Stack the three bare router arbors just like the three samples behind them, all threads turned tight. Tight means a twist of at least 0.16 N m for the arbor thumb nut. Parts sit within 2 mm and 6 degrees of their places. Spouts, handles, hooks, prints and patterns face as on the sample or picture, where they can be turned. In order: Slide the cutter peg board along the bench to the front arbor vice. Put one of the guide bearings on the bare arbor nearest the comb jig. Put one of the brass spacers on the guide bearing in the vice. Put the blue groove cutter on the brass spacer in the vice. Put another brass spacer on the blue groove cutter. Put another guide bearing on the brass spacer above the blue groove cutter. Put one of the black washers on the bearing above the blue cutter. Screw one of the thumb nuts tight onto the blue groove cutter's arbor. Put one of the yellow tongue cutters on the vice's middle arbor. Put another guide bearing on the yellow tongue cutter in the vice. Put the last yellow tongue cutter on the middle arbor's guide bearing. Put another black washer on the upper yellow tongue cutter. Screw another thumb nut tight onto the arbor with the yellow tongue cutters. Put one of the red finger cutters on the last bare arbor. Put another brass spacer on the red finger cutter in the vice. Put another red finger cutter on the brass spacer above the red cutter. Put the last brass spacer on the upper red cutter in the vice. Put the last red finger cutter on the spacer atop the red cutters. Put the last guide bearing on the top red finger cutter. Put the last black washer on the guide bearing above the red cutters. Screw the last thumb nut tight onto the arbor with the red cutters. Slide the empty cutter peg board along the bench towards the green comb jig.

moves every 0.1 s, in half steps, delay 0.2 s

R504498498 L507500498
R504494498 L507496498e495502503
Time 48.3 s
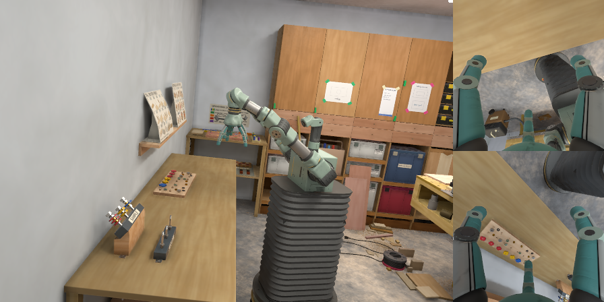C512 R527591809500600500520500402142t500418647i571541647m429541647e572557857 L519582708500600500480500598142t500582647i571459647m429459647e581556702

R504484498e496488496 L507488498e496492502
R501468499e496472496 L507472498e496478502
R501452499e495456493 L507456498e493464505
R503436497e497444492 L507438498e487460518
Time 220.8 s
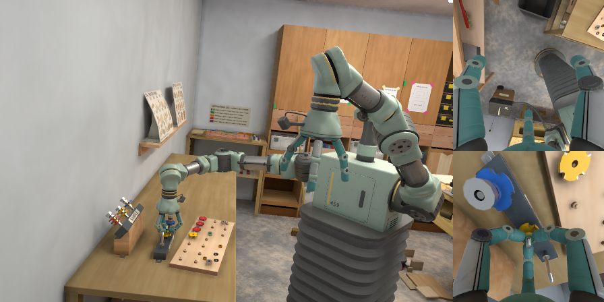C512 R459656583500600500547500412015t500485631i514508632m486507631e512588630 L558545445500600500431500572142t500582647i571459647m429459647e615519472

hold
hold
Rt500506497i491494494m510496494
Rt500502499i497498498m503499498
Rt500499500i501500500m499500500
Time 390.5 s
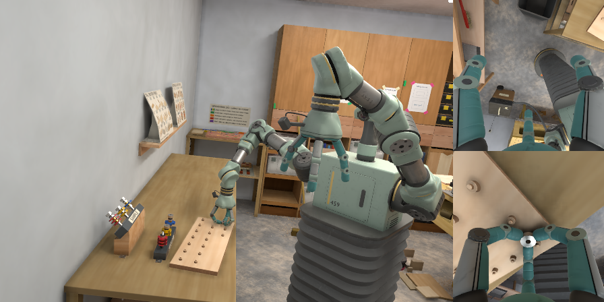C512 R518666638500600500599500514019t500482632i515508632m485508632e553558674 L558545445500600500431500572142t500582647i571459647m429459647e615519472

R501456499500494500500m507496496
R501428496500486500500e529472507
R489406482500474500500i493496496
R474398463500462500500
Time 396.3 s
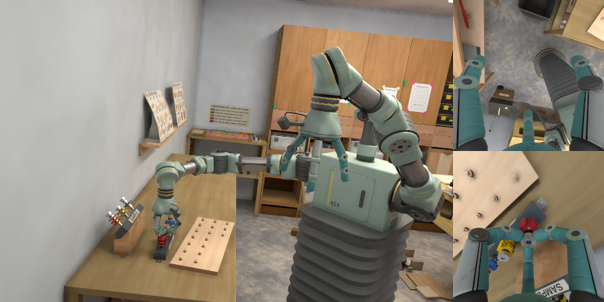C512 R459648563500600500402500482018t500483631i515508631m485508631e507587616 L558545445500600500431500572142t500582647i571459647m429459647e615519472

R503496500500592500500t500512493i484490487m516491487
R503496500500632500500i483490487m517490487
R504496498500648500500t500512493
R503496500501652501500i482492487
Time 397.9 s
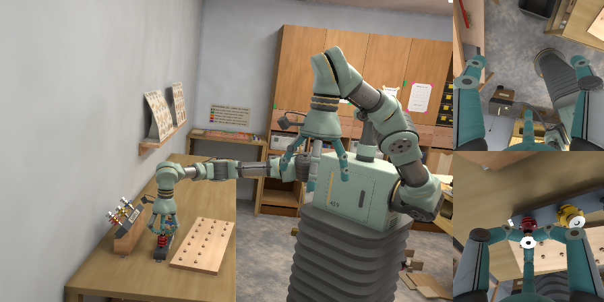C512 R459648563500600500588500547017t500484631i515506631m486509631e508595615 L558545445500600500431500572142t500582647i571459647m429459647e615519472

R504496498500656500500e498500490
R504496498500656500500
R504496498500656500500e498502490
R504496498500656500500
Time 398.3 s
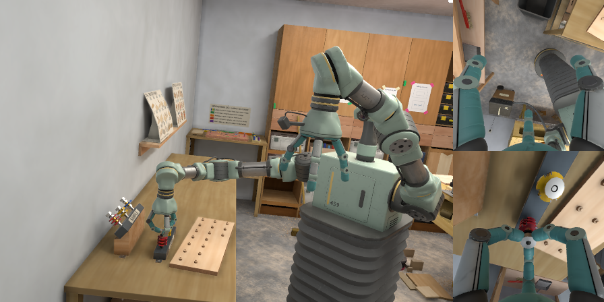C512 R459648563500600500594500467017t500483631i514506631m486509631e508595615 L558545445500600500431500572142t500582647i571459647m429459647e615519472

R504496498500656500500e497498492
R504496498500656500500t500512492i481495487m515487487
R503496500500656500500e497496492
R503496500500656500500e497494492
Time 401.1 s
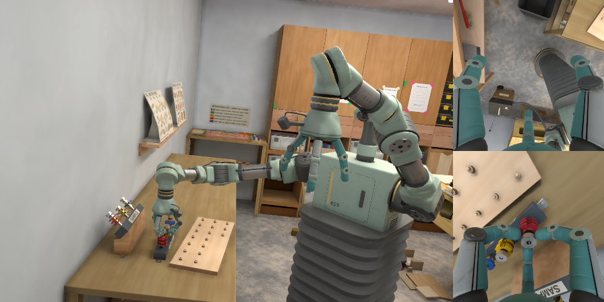C512 R459649563500600500403500476028t500478632i518511632m480510632e509599613 L558545445500600500431500572142t500582647i571459647m429459647e615519472

R503496500500376500500i501500501m499501501
R503494500499356501500
R503494500499348501500i501500500e493468502
R504496501499346501500
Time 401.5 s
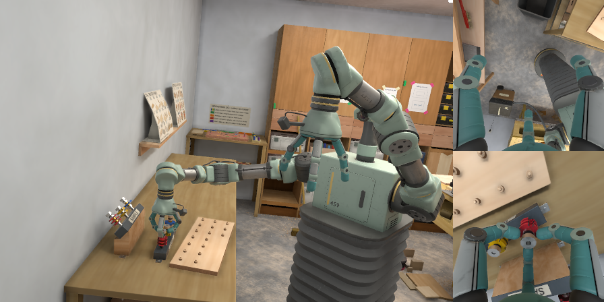C512 R459649563500600500422500438030t500477633i519511632m480511633e508597614 L558545445500600500431500572142t500582647i571459647m429459647e615519472

R504496501500346500500
R504496501500346500500
R503496500500346500500
R503496500500346500500
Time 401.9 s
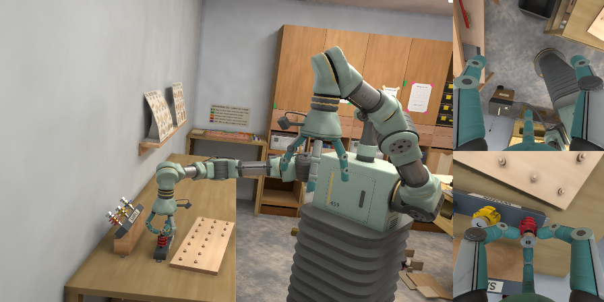C512 R459648563500600500492500400031t500477633i520511632m480511633e508592615 L558545445500600500431500572142t500582647i571459647m429459647e615519472

R503496500500346500500
R503494500500344500500
R504494501500344500500
R504494501499344501500
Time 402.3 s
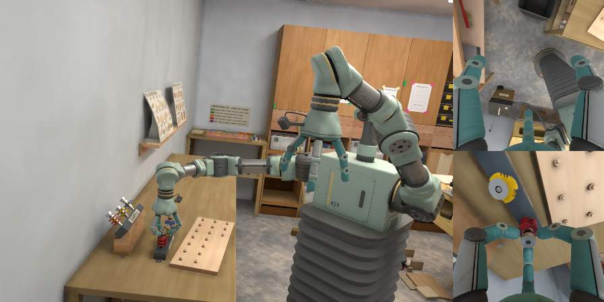C512 R459648563500600500575500434031t500477633i520511632m480511633e507589615 L558545445500600500431500572142t500582647i571459647m429459647e615519472

R504496501499346501500
R503496500500346500500
R503496500500346500500
R503496500500344500500
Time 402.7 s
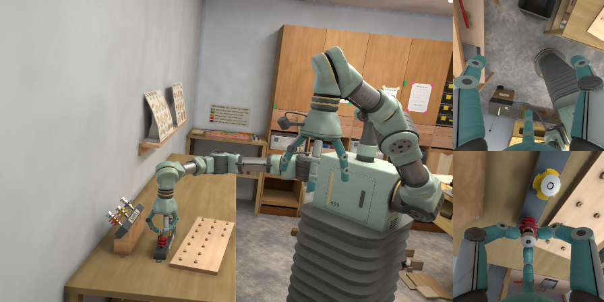C512 R459648563500600500599500510031t500477633i520511632m480511633e507586616 L558545445500600500431500572142t500582647i571459647m429459647e615519472

R504496498500344500500
R504496501500344500500
R504496501500346500500
R504496501500346500500
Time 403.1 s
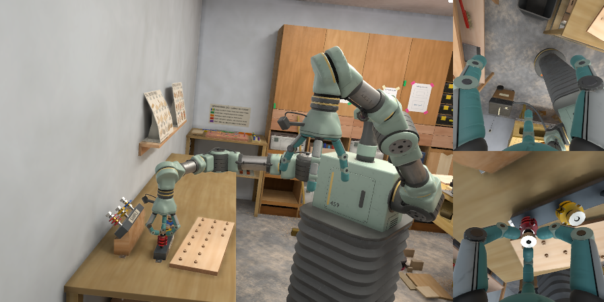C512 R459648563500600500568500574031t500477633i520511632m480511633e507584615 L558545445500600500431500572142t500582647i571459647m429459647e615519472

R503494500500346500500
R503494500499344501500
R503494500500344500500
R504496501500346500500
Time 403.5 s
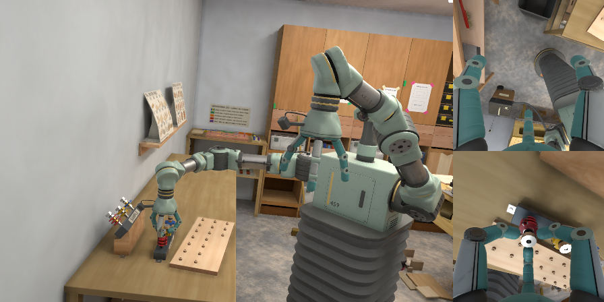C512 R459648563500600500492500600031t500477633i520511632m480511633e506581615 L558545445500600500431500572142t500582647i571459647m429459647e615519472

R503496500500346500500
R503496500500346500500
R503496500500344500500
R504496501500350500500
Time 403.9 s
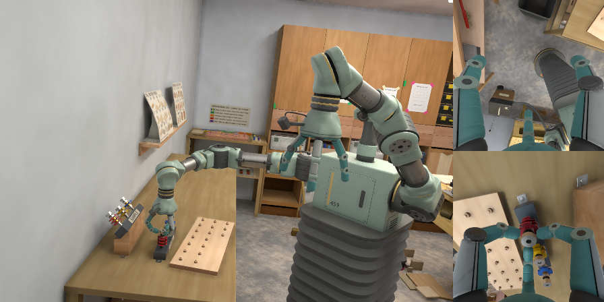C512 R459648563500600500421500562031t500477633i520511632m480511633e506579615 L558545445500600500431500572142t500582647i571459647m429459647e615519472

R504496501500386500500
R503496500500432500500
hold
hold
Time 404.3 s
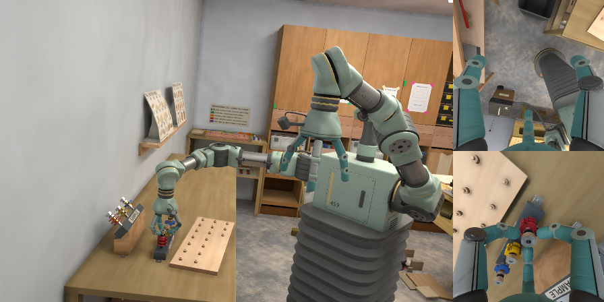C512 R459648563500600500400500492031t500477633i520511632m480511633e506578615 L558545445500600500431500572142t500582647i571459647m429459647e615519472

hold
hold
Rt500504500i497499500m503499500
Rt500505500i496498500m505498500
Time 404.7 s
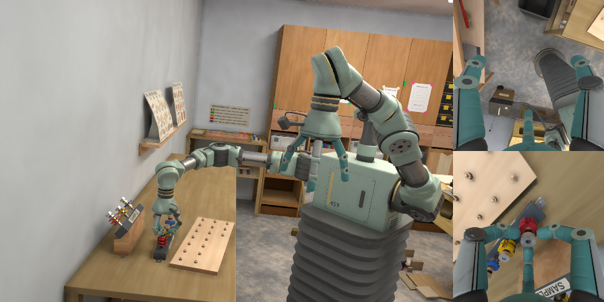C512 R459648563500600500401500485031t500477633i520511632m480511633e506578615 L558545445500600500431500572142t500582647i571459647m429459647e615519472

Rt500505500i496498500
Rt500504500i496497500m504498500
Rt500499500i496497500m504497500
Rt500498500i496497500m500499500
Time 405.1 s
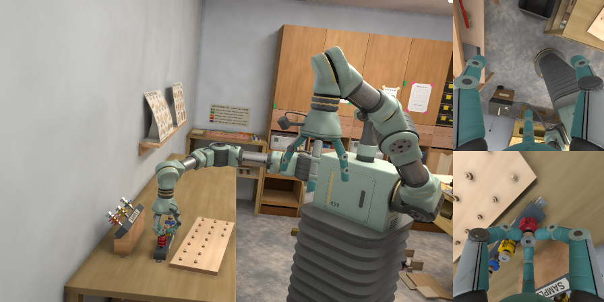C512 R459648563500600500401500485021t500482633i516509633m484510633e506578615 L558545445500600500431500572142t500582647i571459647m429459647e615519472

Rt500504497i494497496m507496496
Rt500511493i487493489m514492489
R504496501500504500500t500513492i485492487m516491487
R504494501500540500500t500510494i487493490m514492489
R504494501500584500500t500509495m514493490
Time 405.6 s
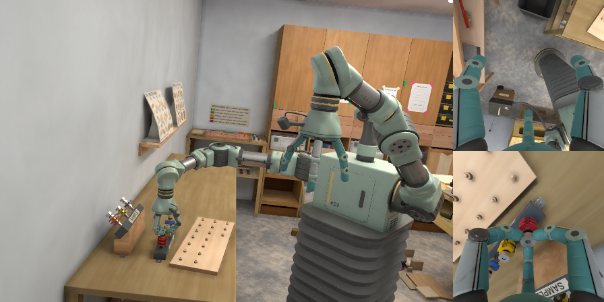C512 R459648563500600500401500485018t500483631i514507631m485508632e506578615 L558545445500600500431500572142t500582647i571459647m429459647e615519472

R504494501500622500500i487494492
R504494501500640500500m513492491
R504494501500648500500
R504494501500650500500t500510494i484494489m514490489
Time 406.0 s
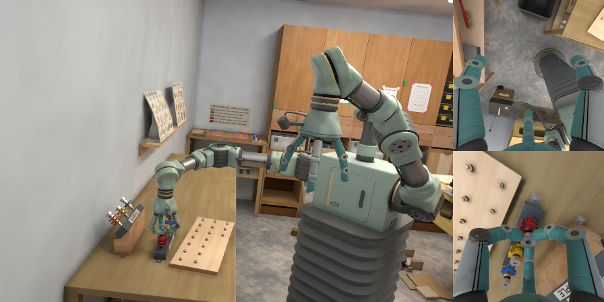C512 R459648563500600500407500536018t500483631i515507632m486509632e506579615 L558545445500600500431500572142t500582647i571459647m429459647e615519472

R506494500500652500500t500511493i482493487m516489487
R506494500501652501500t500513491i481492485m518488485
R506494500501652501500
R506494500501650501500t500512492i481492486
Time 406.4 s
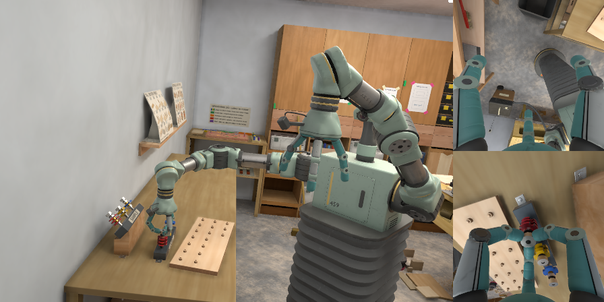C512 R459648563501600500471500596017t500483631i515507631m486509632e506581615 L558545445500600500431500572142t500582647i571459647m429459647e615519472

R506492500499650501500i481493486
R506494500499650501500
R506492500500652500500
R506492500500652500500
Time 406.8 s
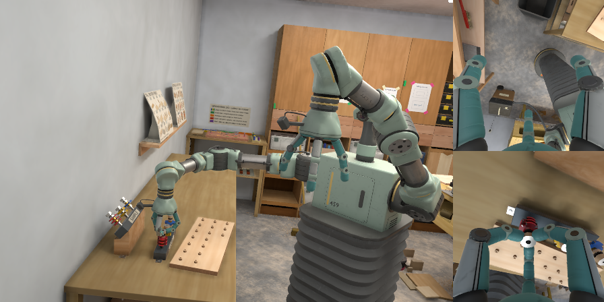C512 R459648563500600500548500588017t500483631i515507631m486509632e507583616 L558545445500600500431500572142t500582647i571459647m429459647e615519472

R506492500500652500500
R504494498501652501500
R504492498501652501500
R504492498500652500500
